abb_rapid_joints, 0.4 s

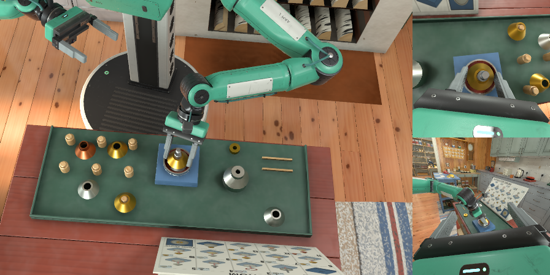R joints 78 45 -75 144 26 -32 -132, 408 39 317, 35 93 -7, 91 -32 25, 110. L joints 51 65 -59 131 -133 75 57, 539 281 75, 56 -7 -82, -11 -99 1, 57. Torso joints 564. Base. Camera 1094 403 1233, -48 -5 -88, -22 97 7
T_ROB_R: MoveAbsJ [77.6,45.0,-75.2,143.9,25.6,-31.7,-132.4], vmax, fine, tool0;
T_ROB_R: g_MoveTo 110.0;
T_ROB_L: MoveAbsJ [51.0,65.3,-59.5,130.5,-133.4,74.8,56.5], vmax, fine, tool0;
T_ROB_L: g_MoveTo 57.4;
Set_torso [564.1];
Set_base [0.0,0.0,0.0];

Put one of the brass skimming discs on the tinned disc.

T_ROB_L: MoveAbsJ [51.0,65.0,-59.7,130.3,-133.6,75.2,56.3], vmax, fine, tool0;
T_ROB_L: g_MoveTo 72.4;
Set_base [-0.2,0.0,0.0];
